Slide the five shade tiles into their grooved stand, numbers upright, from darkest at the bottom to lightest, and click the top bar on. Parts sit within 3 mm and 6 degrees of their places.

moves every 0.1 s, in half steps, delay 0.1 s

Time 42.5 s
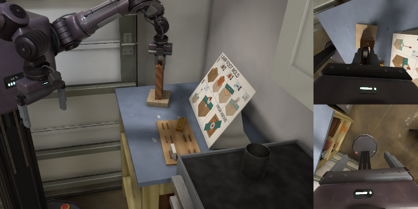C531 R422624435500600500439500421110e359526396 L509651592500600500599500486024e483555527

L499402483
L500408466e469454471
L503442435500496500500
L506480407500494500500
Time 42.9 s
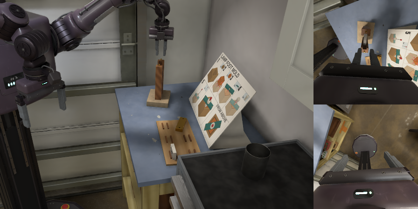C531 R422624435500600500439500421110e359526396 L510631587501600500599499487028e477546522

L508504394498494501500
L509516391498492501500
L508528397500492500500
L506536401500494500500e479510434
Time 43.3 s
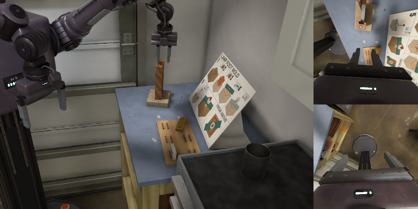C531 R422624434500600500439500421110e359526396 L512633563500600500600500492034e473544504

L506540404500494500500
L508544403499494498500
L508546403499494498500
L509546404500494500500
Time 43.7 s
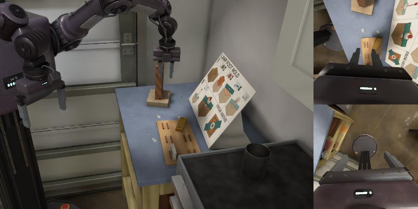C531 R422624435500600500439500421110e359526396 L514643542500600500600500497034e468547490

L509544404500494500500
L508544403499494498500e479516463
L509544404499494498500
L509544404500494500500
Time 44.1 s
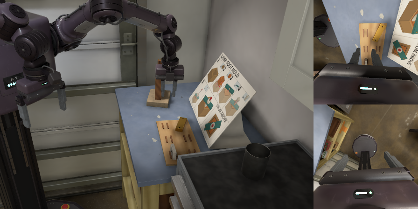C531 R422624435500600500439500421110e359526397 L517654520500600500600500502034e463552479

L508544403500494500500
L509546404499494498500
L509546404499494498500
L509546407500494500500e496522483
